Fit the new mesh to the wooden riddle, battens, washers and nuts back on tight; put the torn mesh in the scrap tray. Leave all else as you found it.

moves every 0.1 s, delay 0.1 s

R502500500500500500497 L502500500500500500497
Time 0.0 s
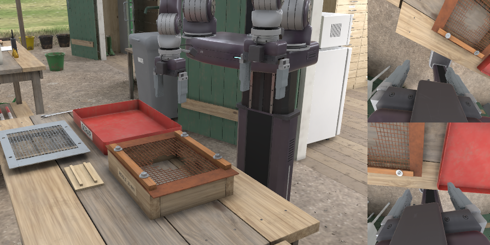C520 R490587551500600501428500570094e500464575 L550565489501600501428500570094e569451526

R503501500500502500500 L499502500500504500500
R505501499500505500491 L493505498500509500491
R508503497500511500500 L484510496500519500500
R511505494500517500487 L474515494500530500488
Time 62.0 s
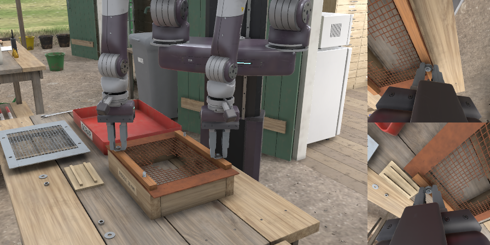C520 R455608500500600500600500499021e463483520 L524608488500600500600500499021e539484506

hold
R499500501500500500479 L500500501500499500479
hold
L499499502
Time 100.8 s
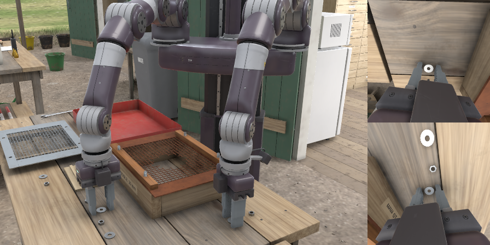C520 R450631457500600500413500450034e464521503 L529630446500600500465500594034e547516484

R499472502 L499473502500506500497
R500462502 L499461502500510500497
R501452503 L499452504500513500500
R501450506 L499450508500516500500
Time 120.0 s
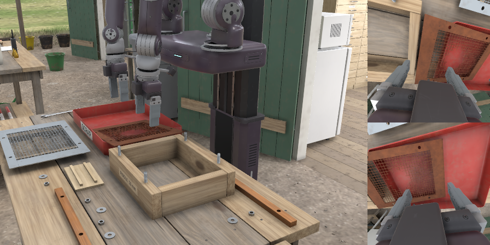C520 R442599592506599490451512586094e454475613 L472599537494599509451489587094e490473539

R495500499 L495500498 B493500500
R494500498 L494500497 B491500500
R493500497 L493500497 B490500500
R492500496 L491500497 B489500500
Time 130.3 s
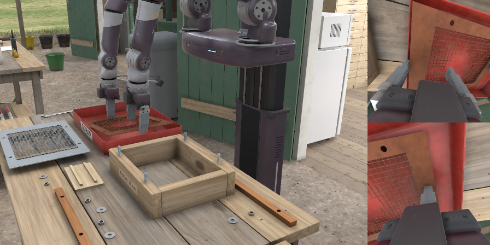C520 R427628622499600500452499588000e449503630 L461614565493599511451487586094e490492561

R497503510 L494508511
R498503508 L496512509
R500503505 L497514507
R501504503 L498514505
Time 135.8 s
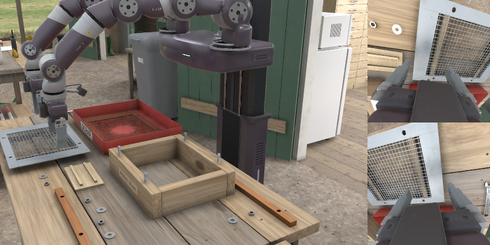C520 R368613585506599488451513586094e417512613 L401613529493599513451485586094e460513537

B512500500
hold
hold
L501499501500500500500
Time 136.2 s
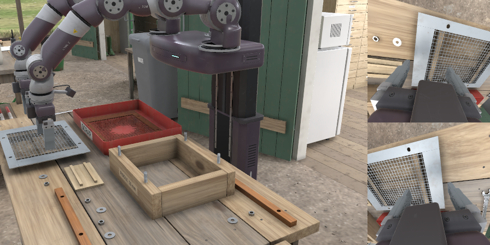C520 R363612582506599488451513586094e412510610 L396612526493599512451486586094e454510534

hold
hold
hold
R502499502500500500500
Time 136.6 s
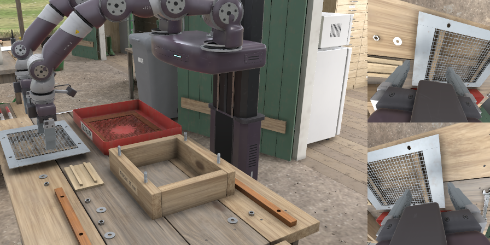C520 R363612582506599488451513586094e412511610 L396612526493599513451486586094e454512534

hold
hold
hold
R501504502 L501503502
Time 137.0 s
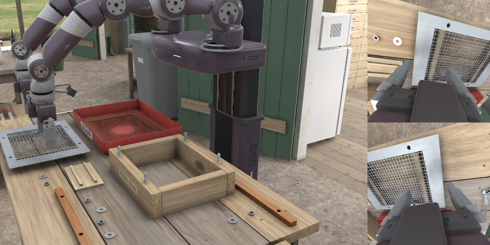C520 R364612582506599488451513586094e412511610 L396612526493599512451486586094e454512534

R502509502 L502507503
R502516501 L503514503
R502520500 L502518503
R502523499 L502521503
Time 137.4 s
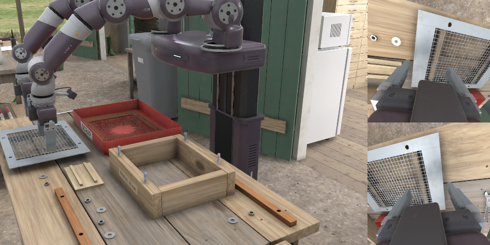C520 R364616582506599488451513586094e411514610 L396615526493599512451486586094e454514534

R502522499 L501520504499501500500
R503516499 L501516505
R504509498 L500509506
R505504497 L499503507
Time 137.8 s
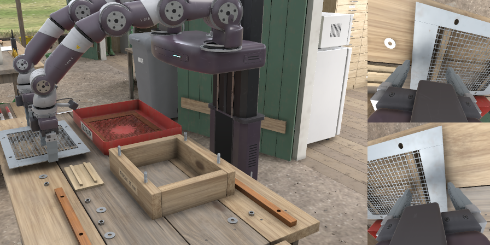C520 R364625581506599488451513586094e411523609 L396624528493599512451486586094e453523535

R505501497 L499500507
R504499497 L499499507
R504499496 L498499508501500501500
hold
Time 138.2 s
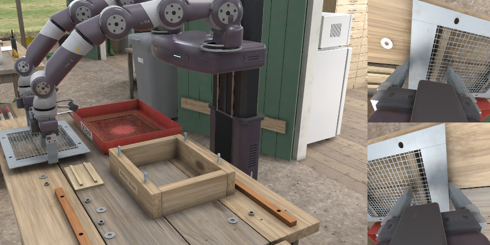C520 R365626580506599489451512586094e412523608 L396625528494599511451488586094e453524536

R505499496
hold
hold
R505496496 L498495508
R505492496 L498492508
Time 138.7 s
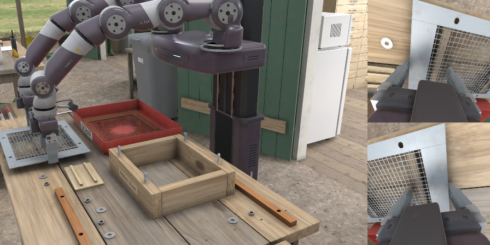C520 R365626580505599490451512586094e412523608 L396625528494599510451488586094e453524536

R505485496 L498485507
R506480496 L498478507
R505474496 L498471508
R505469496 L498467508
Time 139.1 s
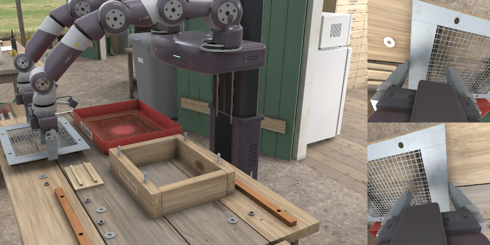C520 R365620580505599490451512586094e412515608 L396620528494599511451488586094e453517536

R507467495 L499465507
R510468494 L501466505
R515473491 L506470503
R519477489 L511475500
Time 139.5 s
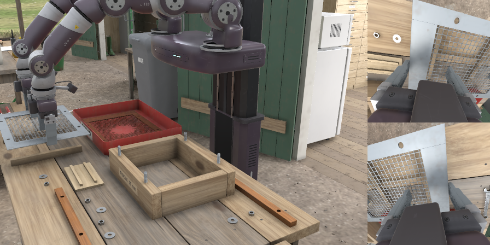C520 R366607580505599490451511586094e414504608 L397607528494599511451488586094e455504536

R525484486 L517481497
R530489483 L522487495
R533493481 L526492493
R535495480 L528494491
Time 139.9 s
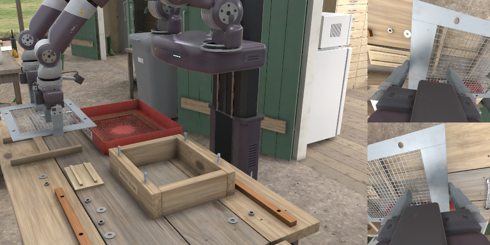C520 R374602576505599490451511586094e418497606 L405602524494599511451488586094e458496533

R537497479 L529495491
R537497479 L529496491
R537497480 L529496491
R537497480 L529496491
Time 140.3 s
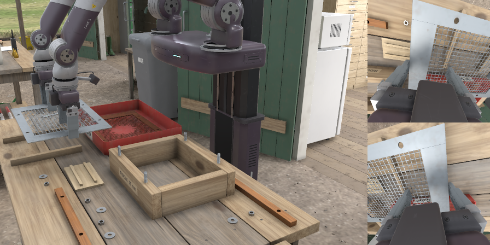C520 R388601569505599490451511586094e426490600 L419601517493599511451487586094e464487527

R537497479 L530497491
R537497479 L530497491
R537497479 L529496491
R536496479 L529496491
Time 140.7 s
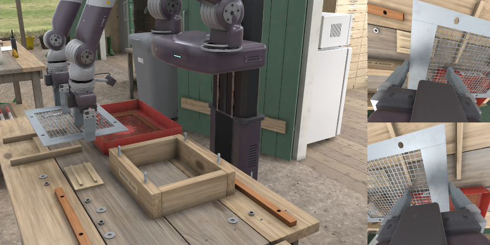C520 R400601563505599490451511586094e431487596 L431600511493599511451487586094e469483523

R536496479 L530497491
R536497479 L530497491
R537497479497499498500 L531497491
R536496479 L530497491
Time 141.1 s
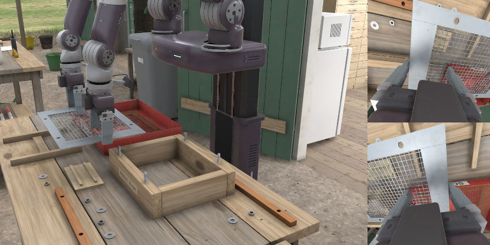C520 R414600556505599490451511586094e438484591 L444599504493599511451487586094e476480517

R536496479 L530497491501500500500
R535496479 L530497491
R535495478 L531497491
R536495478 L532498491
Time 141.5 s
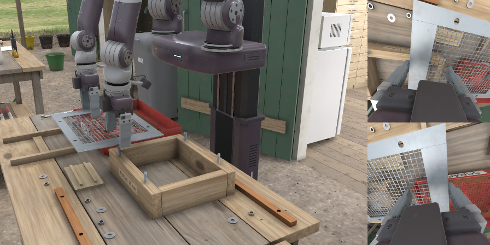C520 R427600550505599490451512586094e446482586 L457599497494599510452488587094e483477512

R536495478 L532498491
R535496478 L531498492
R535495478 L531497492
R535495478 L532497492
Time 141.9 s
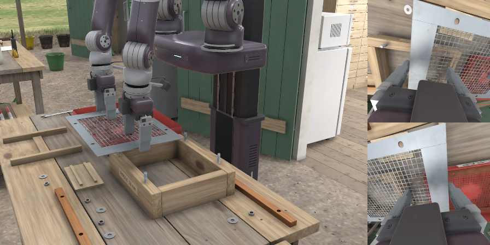C520 R441599543505599490451511586094e454481581 L471598490493599510452488587094e492475506

R535495478 L532498492
R535495478 L532498492
R534495478 L532498492
R534495478 L532498493
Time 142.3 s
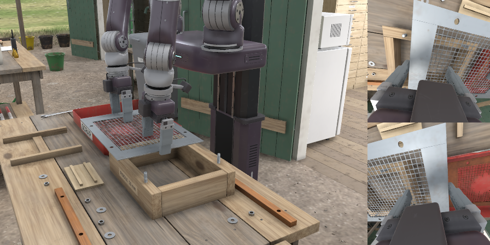C520 R454599536506599490451511587094e463481577 L484597483493599510452488587094e501474501

R535495478 L532498493
R535495478 L532498492
R534496479 L530499493
R531498480 L528502494
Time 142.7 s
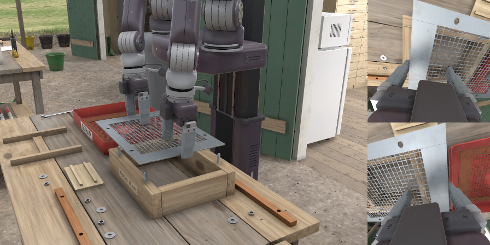C520 R469598528505599490451511586094e474482573 L499597476493599510452488587094e513474496

R526502483 L523506497
R521506485 L518509499
R516508488 L513511502
R511507490 L508511504
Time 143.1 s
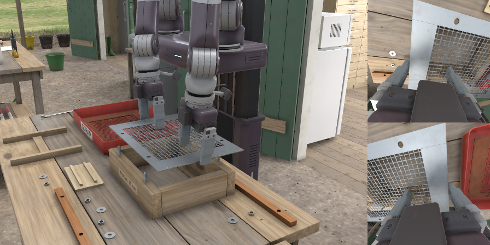C520 R478601524505599490451511586094e478485570 L508599472493599510452487587094e518477493

R507506493 L503509507
R504503494497500499500 L500507508
R502500495
L499501509
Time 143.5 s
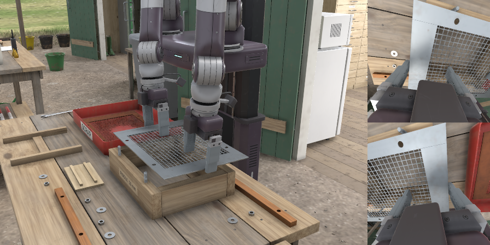C520 R480605523506599490451511586094e479488569 L510603470493599510452488587094e519480491

hold
hold
R501496494 L498500508
R499495492 L496500506
R495495490 L492500505
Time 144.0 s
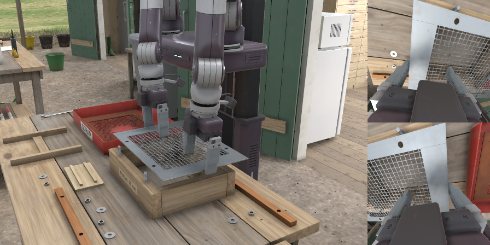C520 R480605523506599490451512586094e479489568 L510604470493599510451488587094e519481491

R492496489 L489500504
R492496490497499500500 L489501504
R493497490 L490502504
R496498491 L494503506
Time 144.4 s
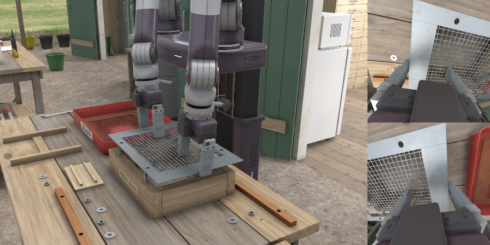C520 R476605521506599490451512586094e477490568 L506604468493599510451488587094e517482490

R499500492 L496504507
R501501494 L498505508
R502502495 L499505509
R502500495 L499504509
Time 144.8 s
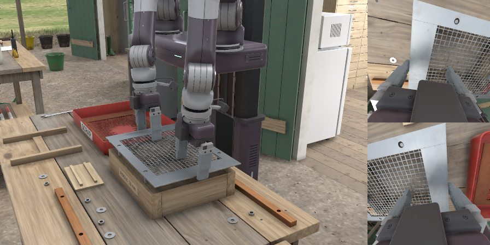C520 R475607520506599490451512586094e476491567 L505606468493599510451488586094e516484489

R502499495 L499502508
hold
hold
hold
